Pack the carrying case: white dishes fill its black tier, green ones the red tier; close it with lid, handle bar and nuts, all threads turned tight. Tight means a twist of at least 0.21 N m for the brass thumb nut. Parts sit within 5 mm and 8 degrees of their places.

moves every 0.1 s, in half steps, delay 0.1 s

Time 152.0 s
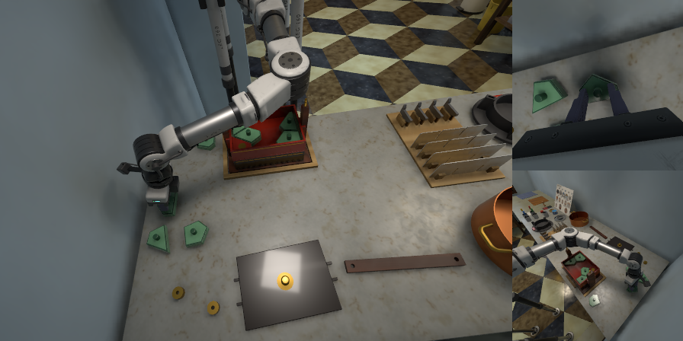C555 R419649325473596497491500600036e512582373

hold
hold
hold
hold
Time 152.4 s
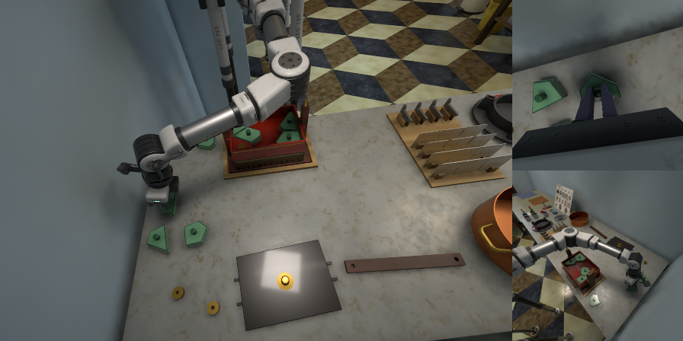C555 R419649325473596498491500600014e512582373

hold
R500472500
R504442502500502500500
R517412506500516500500
R532398512500532500500e531460504
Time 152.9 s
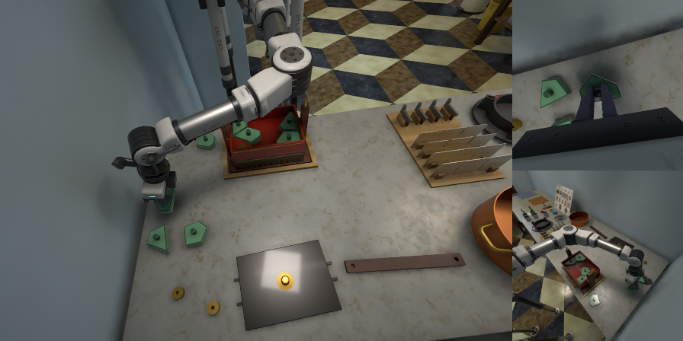C555 R419643325473596497491500600014e513579372

R557396523500548500500e548462511
R579408539500562498500e558466515
R599430551500574498500
R610454560502580498500
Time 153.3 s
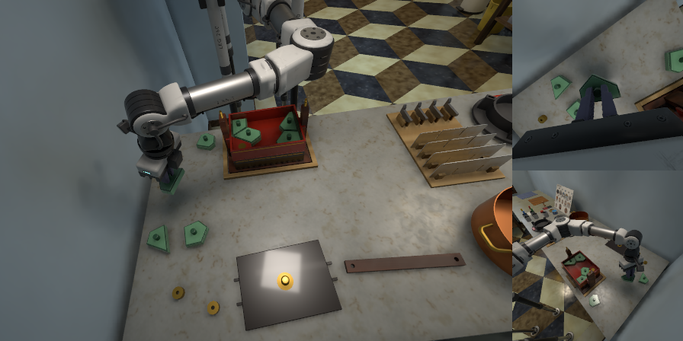C555 R430622330474596505524501597014e522571374

R618476565502584498500
R621490566502584500500
R623498568502582500500
R623500566502578498500
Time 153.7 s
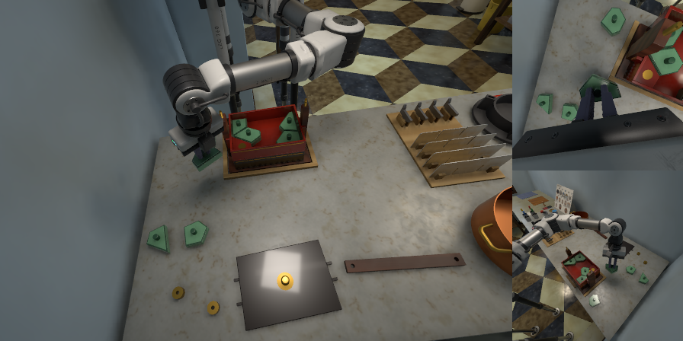C555 R458615345483596520579501561014e540570382

R618502565500570498500
R612504561502558498500
R597506553502540498500
R580508543502524500500
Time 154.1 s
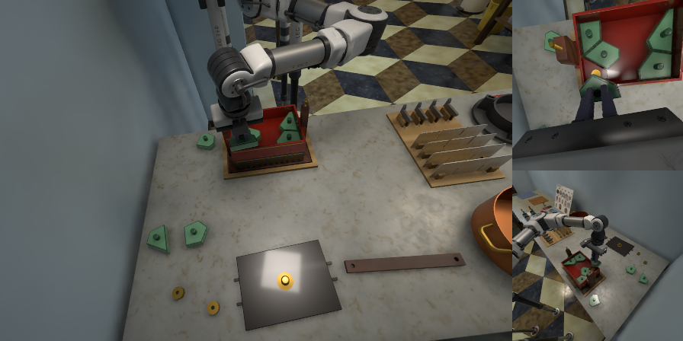C555 R482616358495597526598500519014e556571394

R560512533502512500500
R543516523
R523512511
hold
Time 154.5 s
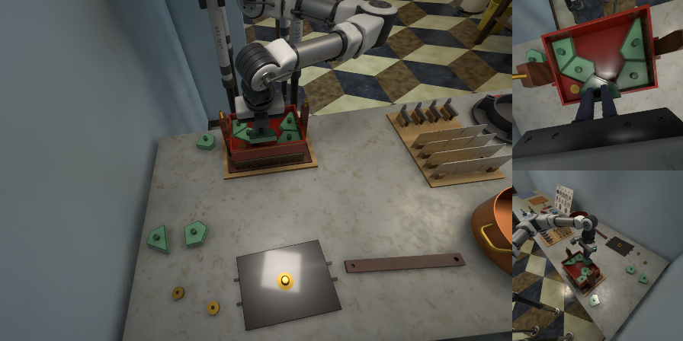C555 R493618365497596527599500512014e565573404

hold
hold
hold
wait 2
R498502504488502499500
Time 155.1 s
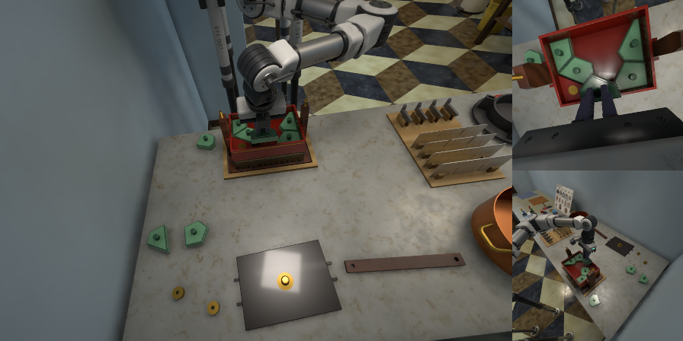C555 R494618365497596527599500512014e565573405

R497504506478502499500
R498506504482500498500
R500512500
R500522498
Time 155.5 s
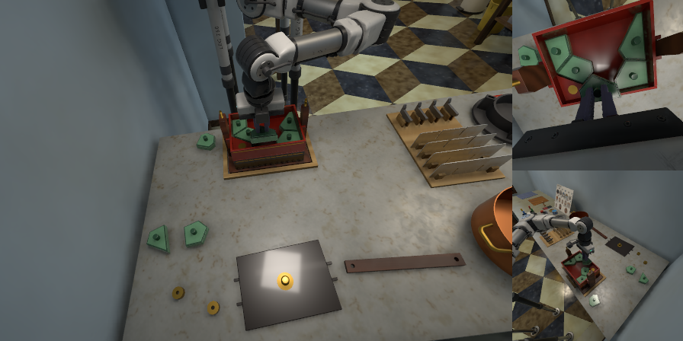C555 R493619366498599516599500511014e567573408

R500528498
R500532498
R500534498
R500534498e504436500
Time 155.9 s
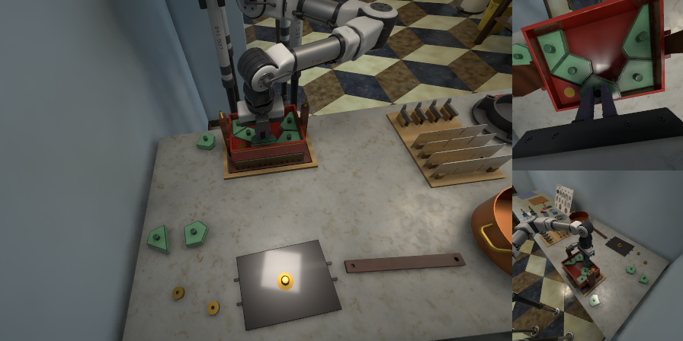C555 R493625365498599516599500511014e567576408

R500530498
R502520500
R500516500
R502510500
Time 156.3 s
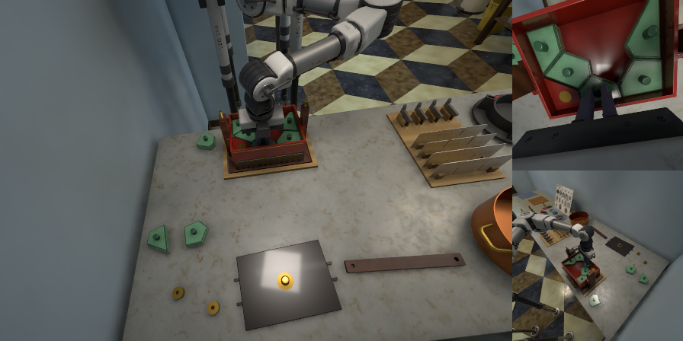C555 R493631365498599516599500511014e568569408

hold
hold
R500506500500500500510
R500506502500500500507
hold
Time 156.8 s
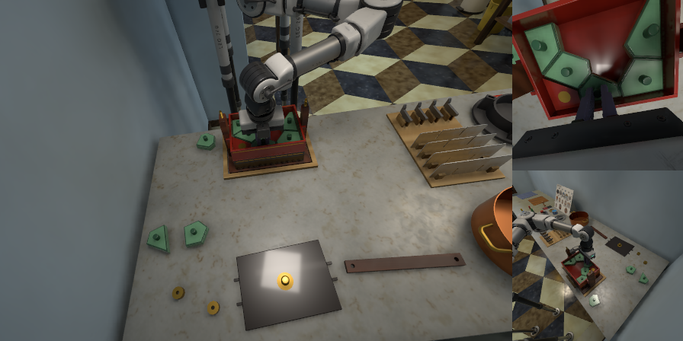C555 R493632365498599516599500511014e568569408

R500504500
hold
hold
hold
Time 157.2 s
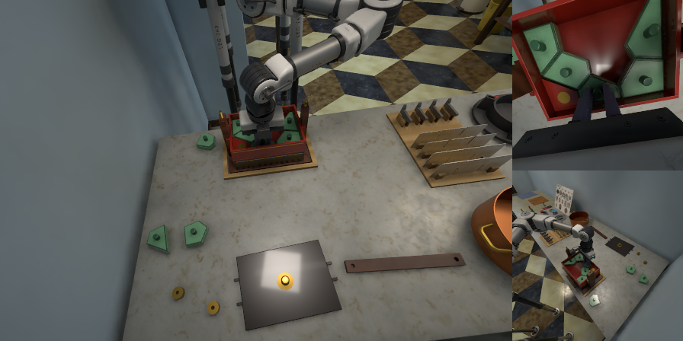C555 R493632365498599516599500511021e568569408

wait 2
R500476500
R496452496500498500500
R474448469498486500500
R450460437498470500503
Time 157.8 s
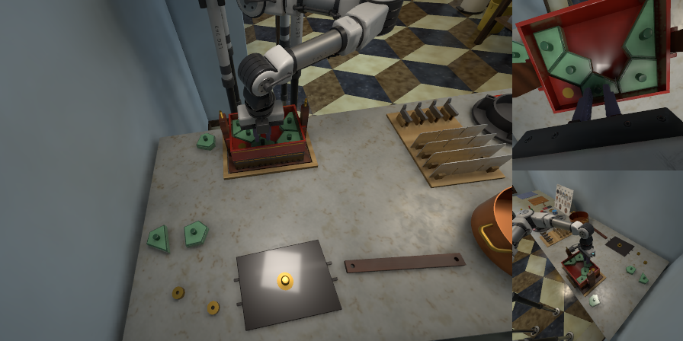C555 R493627365498599516599500512021e568567408

R431476413496452498500
R424488404494440499509
R422496400492430497500
R422498398491422495505
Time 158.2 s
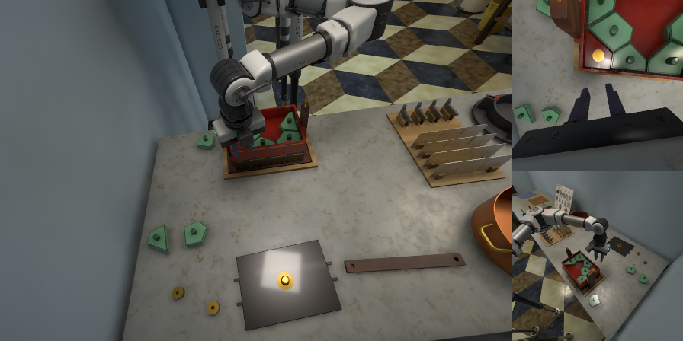C555 R478621346494599511588500548030e556563395

R422500398493420495500
R422502398493418495503
R424506398495420493500
R424512400495426493500
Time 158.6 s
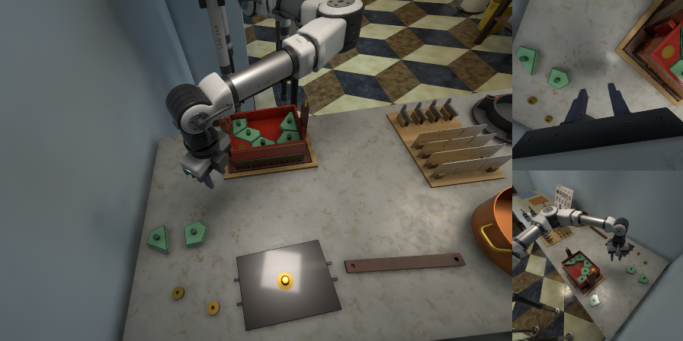C555 R462621324495600503546499589038e537561381

R429526408495436493500
R438540417497446494500
R454550437498462496500
R469556457498478498500
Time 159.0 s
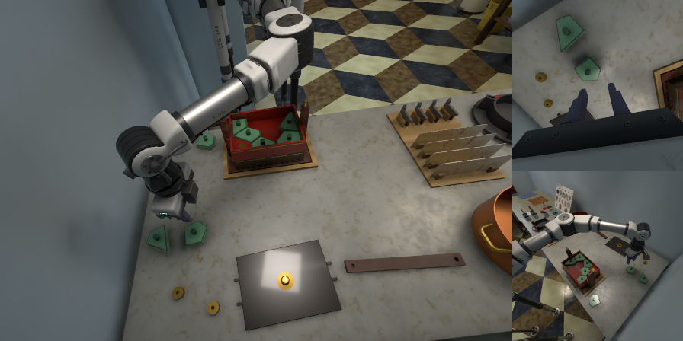C555 R447627306499600501504499600038e512562372

R485556476
R495546489
R500528496
hold
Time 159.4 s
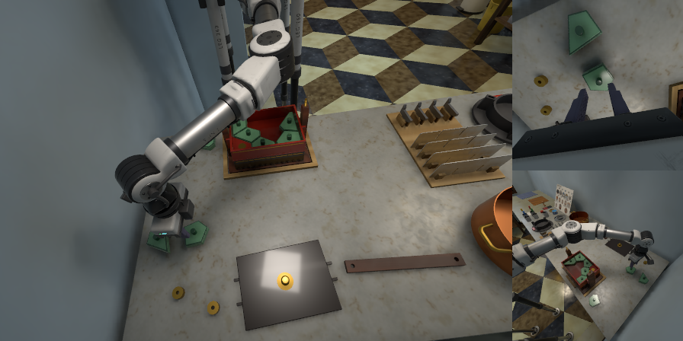C555 R444637301500600500498500600038e502569370

hold
R500500500
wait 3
R500522502
R501542506
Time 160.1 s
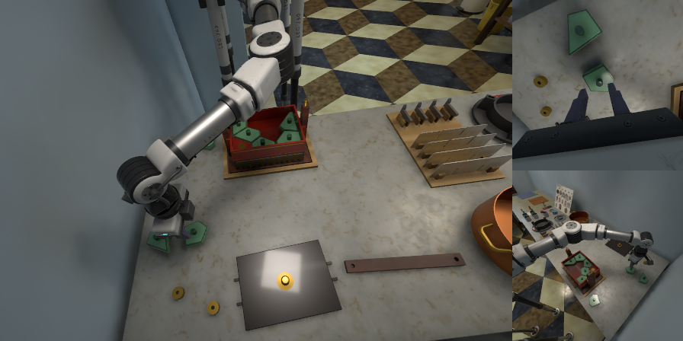C555 R444638301500600500498500600038e502569370

R503548506
R502538502
R500528500
R498520500
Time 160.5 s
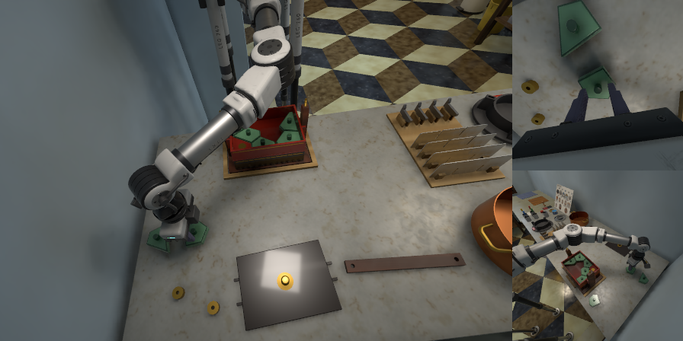C555 R444647302500600500498500600038e502574370

R500510500
hold
R500500500500498500500
R500500500500498500462
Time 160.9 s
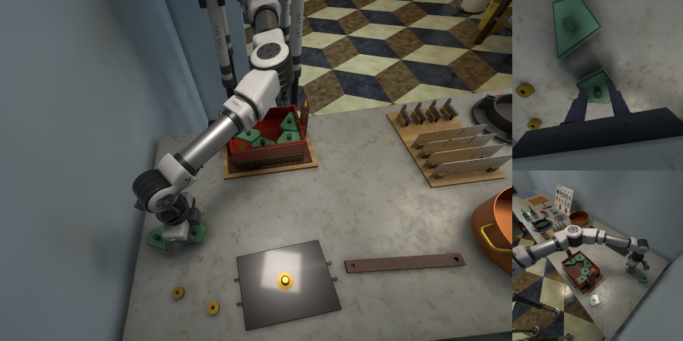C555 R444649302500600500498500600038e502575370

hold
hold
hold
hold
